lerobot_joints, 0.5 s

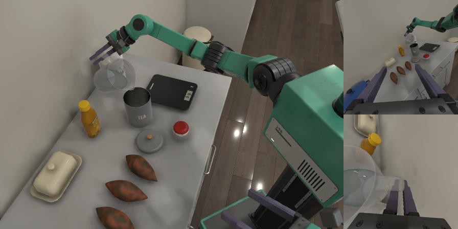R joints 4 62 39 53 -103 57 -105, 478 -680 240, 80 -22 -55, 34 -59 73, 10. L joints 12 42 10 133 -79 75 -44, 349 51 371, 31 -89 -33, -93 -22 -29, 80. Torso joints 865. Camera 559 168 920, -27 -56 -79, -90 43 0
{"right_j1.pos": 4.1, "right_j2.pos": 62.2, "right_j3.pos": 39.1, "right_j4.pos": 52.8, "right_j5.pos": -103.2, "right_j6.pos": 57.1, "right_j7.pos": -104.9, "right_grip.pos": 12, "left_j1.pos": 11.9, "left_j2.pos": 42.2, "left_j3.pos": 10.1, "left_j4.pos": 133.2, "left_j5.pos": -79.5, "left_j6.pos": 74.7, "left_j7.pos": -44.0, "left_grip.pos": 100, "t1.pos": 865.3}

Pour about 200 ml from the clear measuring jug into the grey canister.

{"right_j1.pos": 0.2, "right_j2.pos": 60.4, "right_j3.pos": 43.0, "right_j4.pos": 57.4, "right_j5.pos": -103.7, "right_j6.pos": 56.2, "right_j7.pos": -104.9, "right_grip.pos": 0, "left_j1.pos": 11.6, "left_j2.pos": 42.1, "left_j3.pos": 10.5, "left_j4.pos": 133.3, "left_j5.pos": -79.3, "left_j6.pos": 74.8, "left_j7.pos": -44.1, "left_grip.pos": 100, "t1.pos": 865.4}
